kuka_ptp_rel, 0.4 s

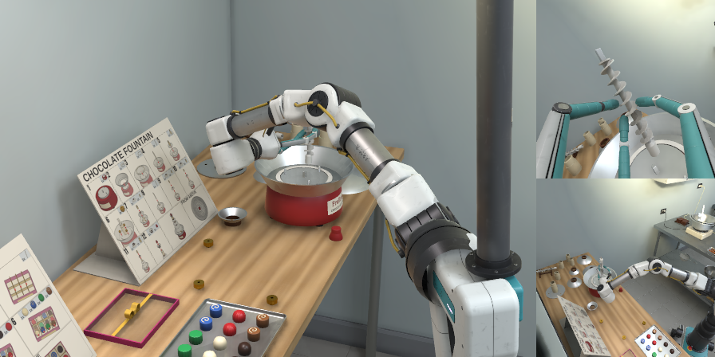R joints -28 121 -22 59 -118 95 84, 176 -952 253, -75 -66 -2, -35 42 -84, 27, tips 0 -19 198, 21 13 200, -15 6 198. Torso joints 272. Base. Camera 507 1153 1078, -10 -90 -42, -99 11 0

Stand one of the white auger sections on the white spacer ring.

PTP_REL {A1 -5.09, A2 -0.72, A3 3.85, A4 -4.00, A5 0.04, A6 -0.74, A7 -0.81}
GRIP(12.5)
SET_middle({middle_x 0.6, middle_y 0.9, middle_z -0.3})
